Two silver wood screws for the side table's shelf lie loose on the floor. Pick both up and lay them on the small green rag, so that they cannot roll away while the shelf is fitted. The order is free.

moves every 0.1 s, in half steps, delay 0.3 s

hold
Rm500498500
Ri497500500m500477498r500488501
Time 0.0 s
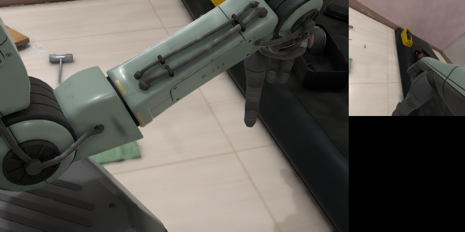C539 R540614405500600500531500595115t519487648i527625649m505626650r484626645e462580337

Ri495500500m501448482r500451492
Ri493500499m502437455r502430465
Rm502455450r503442438
Rm502482466r503474446
hold
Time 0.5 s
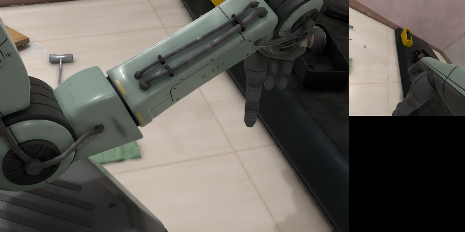C539 R540614405500600500531500595098t519487648i523624649m506584639r483590642e462580337

Rm500499492
Ri500501500r500500498
R497502504t500503501i500497500
R493504509500502500500t500507501i500493500
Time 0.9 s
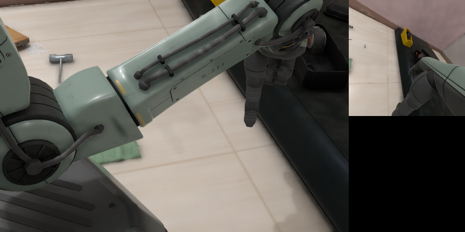C539 R540614405500600500531500595081t520487647i520621650m508553593r486548581e462580337

R483510520500506500500t500510501i500491500
R471516532500508500500t500511500i500491500
R461524547500510500500t500510500i500490500
R451530560500514500500t500510500i500490498
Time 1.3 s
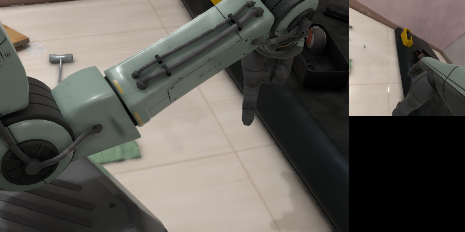C539 R539615407500600500532500595072t520492649i520615650m507552590r486548580e461580337

R442534566500518500500t500510500i500490492
R439536570500518498500t500510495i501490486
R437538574502518498500t501511488i502491484
R436538576502518500500t501509484i502491489
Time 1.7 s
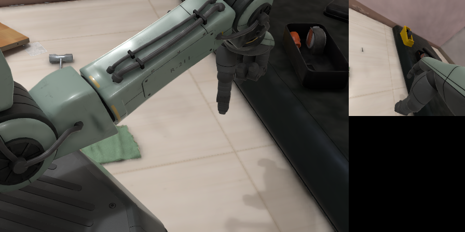C539 R527622420500600499543501590049t520507649i520599647m507552590r486548580e454582337

R436538576502518500500t501507486i501491495
R437538574502518500500t501507491i501490499
R437538574502518500500t501509496i501490500
R437538574502518500500t501510499i501495500
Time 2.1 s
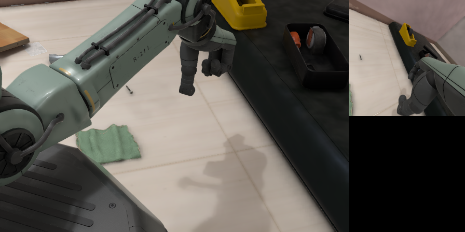C539 R515629435500600499554501584031t521520635i522588631m507552590r486548580e451582339

R439540574502518500500i501495500
R439540574500518500500t500506500
R437538574500518500500t500506500
R437540574502518500500t500501498i500495498m500500499r500500499
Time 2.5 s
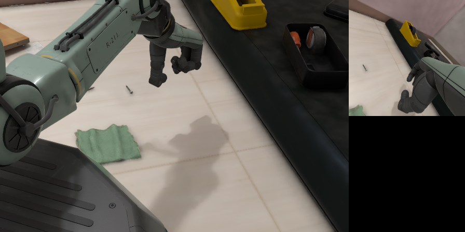C539 R499639453500600500566500575014t522531629i524578631m507552590r486548580e450580348

R441540570502516500500t500498500i500500499m501500500r500501500
R446536563502514500500t500501500i500501500
R456532552502514500500t500501500i500499500
R466528541500510500500t501506498i501494498m500500497r500500497
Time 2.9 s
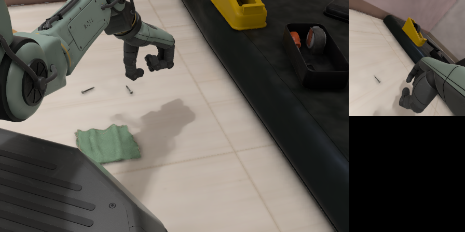C539 R485649470500600499576500565009t522535628i524573630m508552589r486548579e449576364

R476520529500506500500t500502500i500501500m499500500r500499500
R486514516502504500500
R495508507
hold
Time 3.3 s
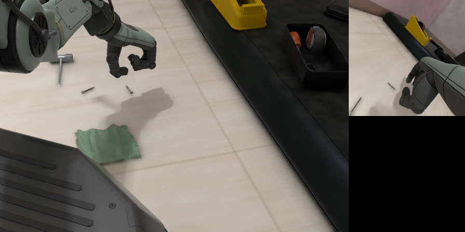C539 R478655479500600499581500559004t523538628i524571629m508552588r486549578e447571375

R500500500
hold
hold
R500506500
R500520500e500516502
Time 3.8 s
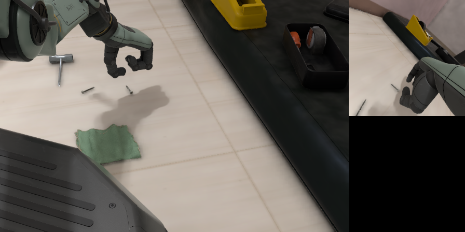C539 R476656480500600500581500558006t523538629i524575630m508552590r486548580e446569378

R500534500e500534500
R498542498e500542500
R500538500e500540500
R500528500e500538498
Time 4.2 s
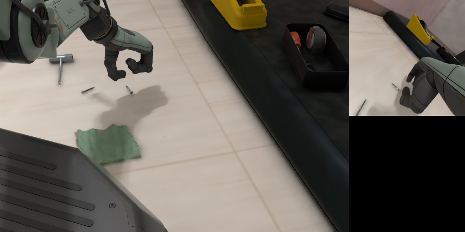C539 R476661480500600500581500558006t523538629i524575630m508552590r486548580e446572379

Re500520498
hold
hold
hold
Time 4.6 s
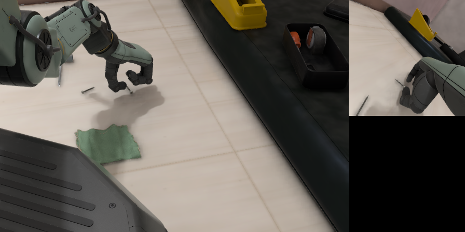C539 R476667480500600500581500558006t523538629i524575630m508552590r486548580e446579379

hold
R500500502
R499502504
R497504508
R497506510
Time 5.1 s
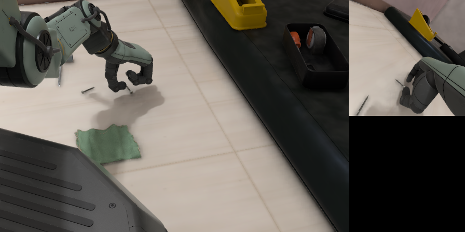C539 R476666480500600500581500558006t523538629i524575630m508552590r486548580e446579378

R497506510
R499506508
R499506508
R499508508
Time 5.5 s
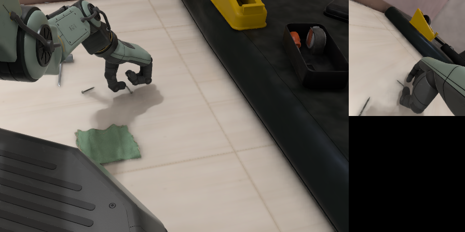C539 R476667482500600500581500558006t523538629i524575630m508552590r486548580e446578381

R497508508
R497508504
R499508504
R500510502
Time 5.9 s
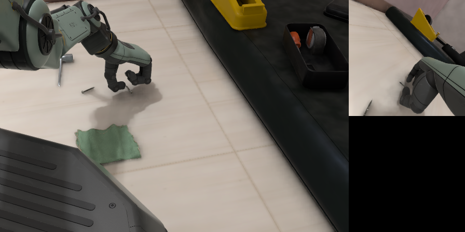C539 R475669484500600500581500558006t523538629i524575630m508552590r486548580e446575385

R500510500
R500512500
R500512500
R500510500
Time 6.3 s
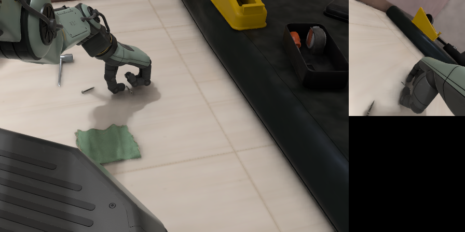C539 R475671484500600500581500558006t523538629i524575630m508552590r486548580e447573387

R500512498t500499500
R500500498t501502499i500499500m500500498r500501498
Rt501504499i500497500m501500496r500500496
hold
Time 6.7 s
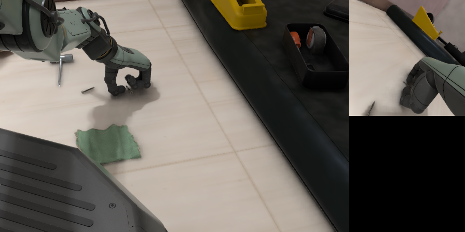C539 R475673485500600501581500558006t522538628i524575629m508552590r486548580e447572389

Rm500500496r500500496
Rt500502500i500499500m500500496r500500497
Rm500500496r500500497
Rt500500502i500499502m500500506r500500506
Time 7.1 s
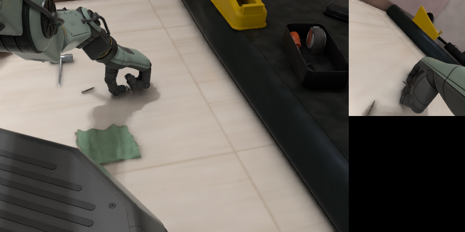C539 R475673484500600500581500558002t523541627i524572629m508552586r486548576e447572389

R500500498t499502502i500497502
Rt499503501i500497501
Rt500504500i501495500
Rt500504500i500495500
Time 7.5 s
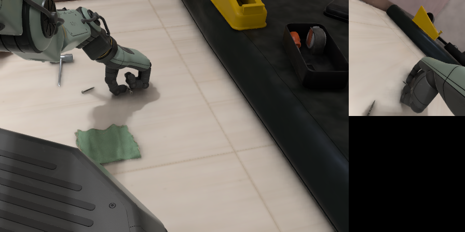C539 R475673484500600500581500558000t523542628i524571629m508552584r486548575e447572389

Rt500504500i500496501
Rt500504500i500497501
Rt500500499i500499500
Rt501502498i501498498m500500499r500500498
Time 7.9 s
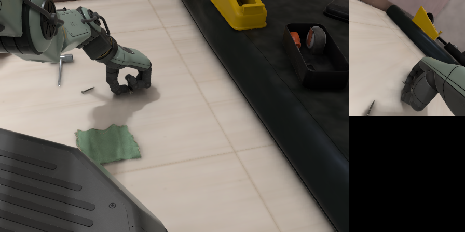C539 R475672484500600500581500558000t522547629i525565630m508552589r486548580e447572388

Ri501497498m500500496r500500496
R500498500t501504498i501496498
R500490500m500500496r500500496
R500482502t500504498i500496498m500500496r500500497
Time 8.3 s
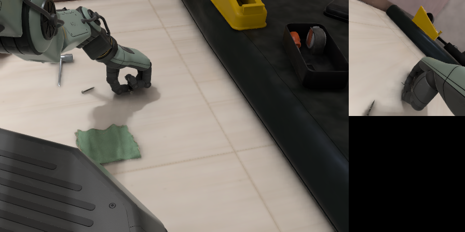C539 R475672484500600500581500558000t522548628i525564630m508552589r486548579e447572388

R500476502t500505498i500495498m500500496r500500497
R500474500m500500496r500501497
R500476498i501495497m500500496r500501497
R500482498
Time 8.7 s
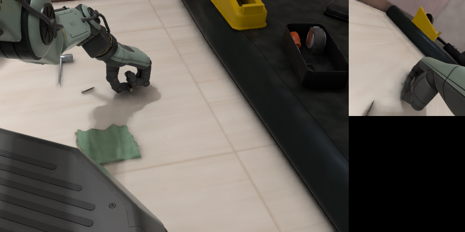C539 R475670484500600500581500558000t522548628i525564630m508552584r486548574e447574387

Rm500500497r500501497
hold
Rm500501498r500501498
R500498502
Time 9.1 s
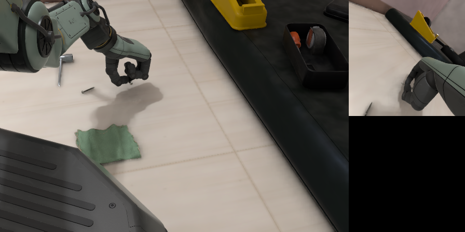C539 R475665484500600500581500558000t522548628i525564631m508553579r486549571e446576383

Rm500501499r500501499
hold
R500500502
hold
hold
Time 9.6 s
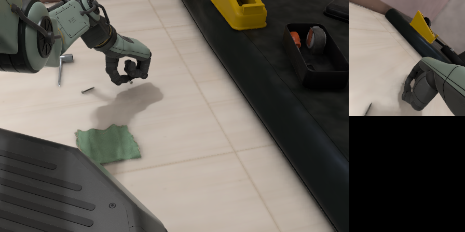C539 R475665484500600500581500558000t522548628i525564631m508554576r486551568e446576383

hold
R500496498500498500500
R500492498500496500500
R501490496500490502500
R499490492500482502500
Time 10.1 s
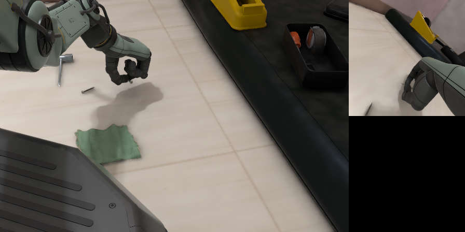C539 R475665484500600500581500558000t522548628i525564631m508554576r486551568e446576383

R499492490500476502500
R500492488501472504500
R500492484501468504500
R501494482501464504500
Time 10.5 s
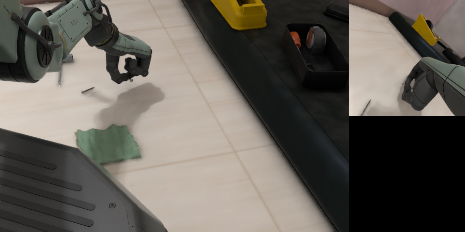C539 R475663483499600500576501565000t522548628i525564631m508554576r486551568e447579379

R503494480501464504500
R501494478501466504500
R500496476499466504500
R502498476499464504500
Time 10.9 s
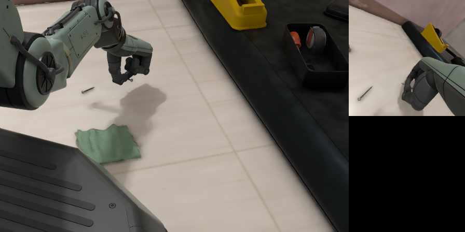C539 R475661480497600500558502581000t522548628i525564631m508554576r486551568e449583370

R502498476499464504500
R502498476499464504500
R500498474497464506500
R500498472497464506500
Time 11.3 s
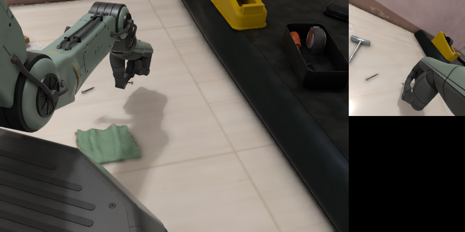C539 R475660475494600499534503594000t522548628i525564631m508554576r486551568e451586364

R500500472497464504500
R498502469497464504500
R496500469499464504500
R496500469497464504500
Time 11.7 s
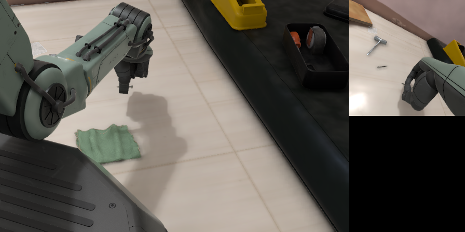C539 R475660468491600496503505600000t522548628i525564631m508554576r486551568e454586361

R497502467497464504500
R497504467497464504500
R495506465495466503500
R493506465495466503500
